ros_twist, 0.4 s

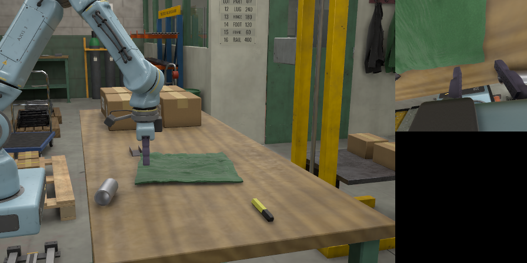R 454 -68 72, 1 4 -100, -15 -99 -4, 57. Base. Camera 285 -1154 369, 27 94 -21, 96 -27 0

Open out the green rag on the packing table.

twist: {linear: {x: -0.046, y: -0.029, z: -0.020}, angular: {x: 0.00, y: 0.00, z: 0.00}}
gripper: {position: 0.057}
cmd_vel: {linear: {x: 0.000, y: 0.000}, angular: {z: 0.000}}
